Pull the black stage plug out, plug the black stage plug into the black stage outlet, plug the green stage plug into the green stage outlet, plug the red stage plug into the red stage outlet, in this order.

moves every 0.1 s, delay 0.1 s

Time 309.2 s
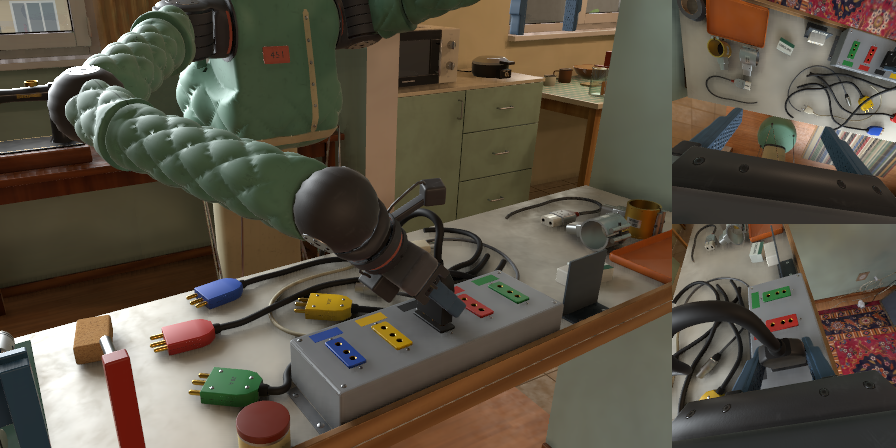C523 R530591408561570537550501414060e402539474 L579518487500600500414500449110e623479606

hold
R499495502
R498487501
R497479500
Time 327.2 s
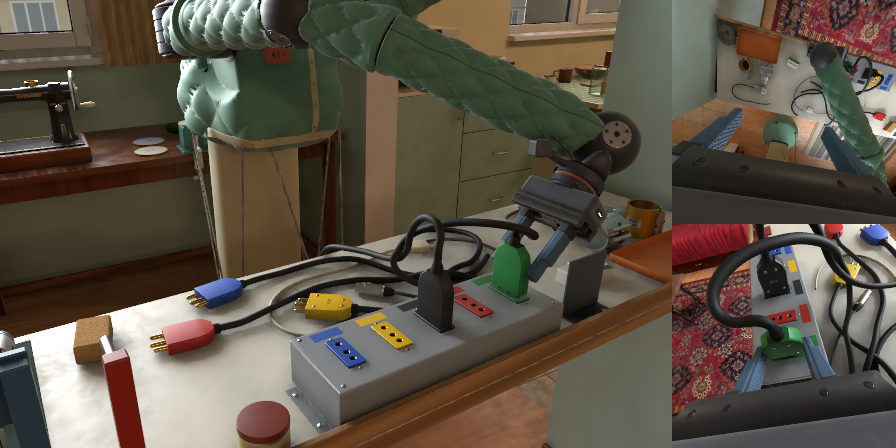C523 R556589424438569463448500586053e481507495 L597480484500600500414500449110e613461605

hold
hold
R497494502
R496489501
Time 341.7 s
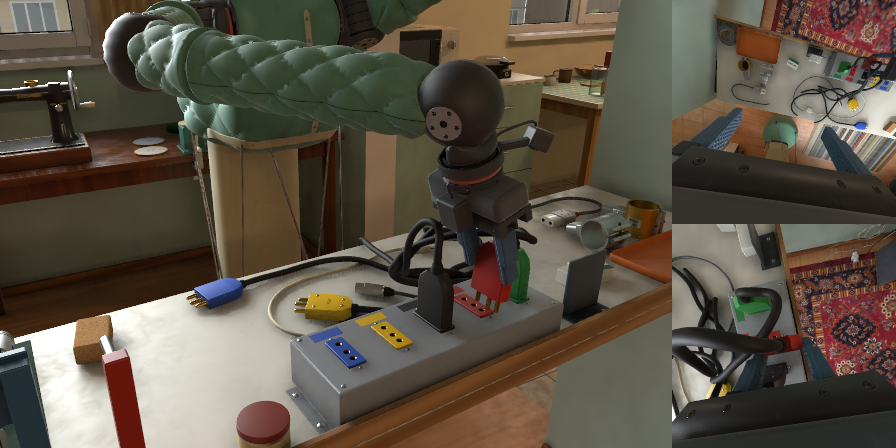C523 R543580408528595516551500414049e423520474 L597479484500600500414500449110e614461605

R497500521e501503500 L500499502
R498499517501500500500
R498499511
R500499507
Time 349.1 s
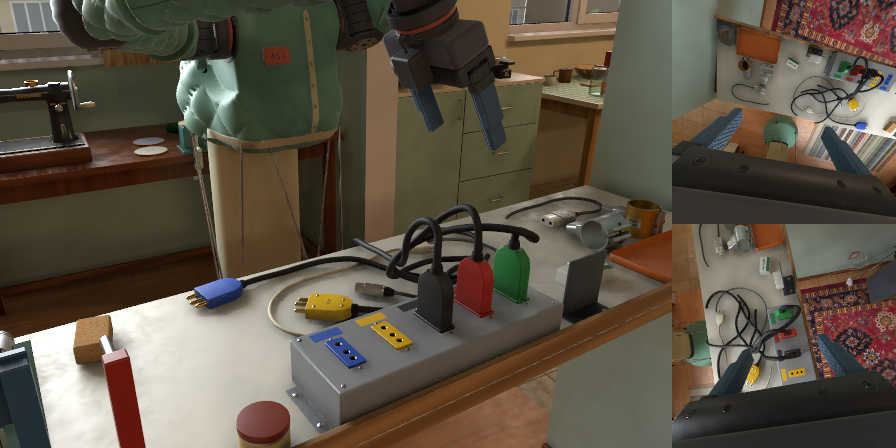C523 R533539410540589523551500414090e410505474 L597480484500600500414500449110e614461605

hold
hold
hold
hold
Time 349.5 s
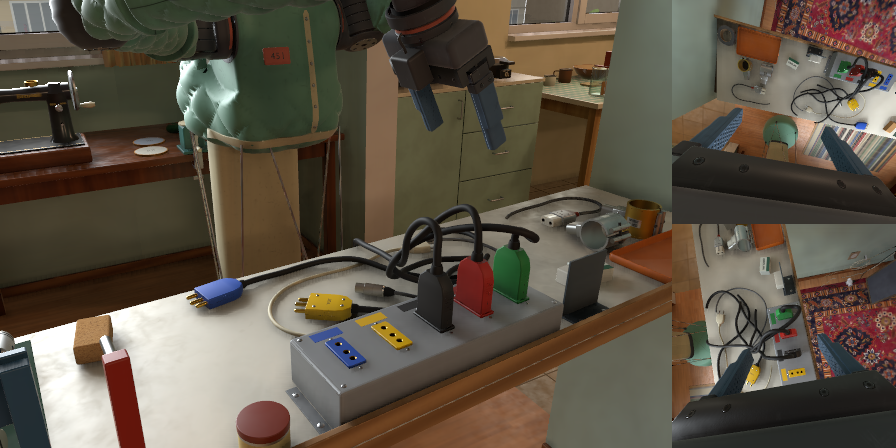C523 R533539410540589523551500414090e410505474 L597480484500600500414500449110e614461605

hold
hold
hold
hold
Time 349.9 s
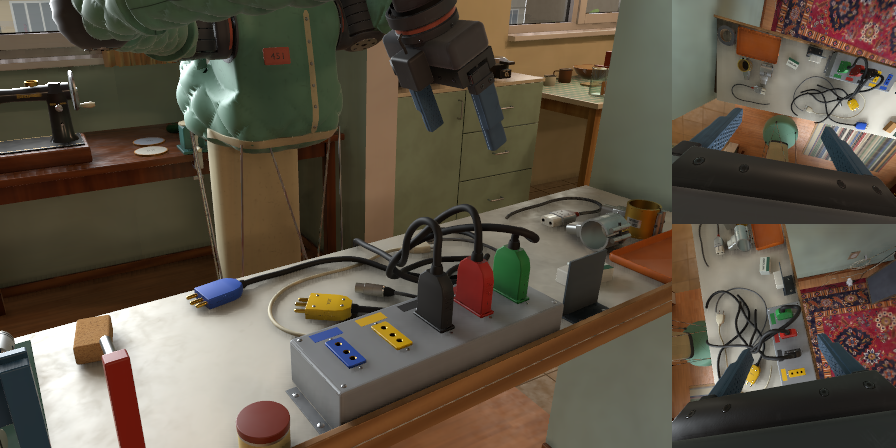C523 R533539410540589523551500414090e410505474 L597480484500600500414500449110e614461605

hold
hold
hold
hold
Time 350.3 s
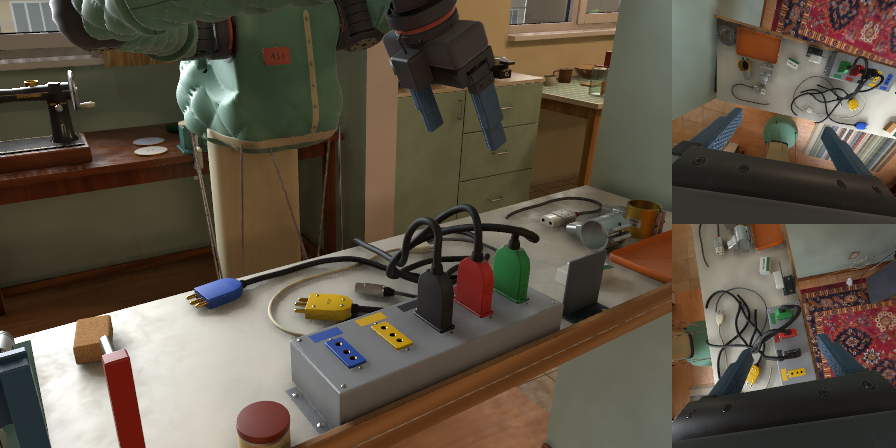C523 R533539410540589523551500414090e410505474 L597480484500600500414500449110e614461605

done
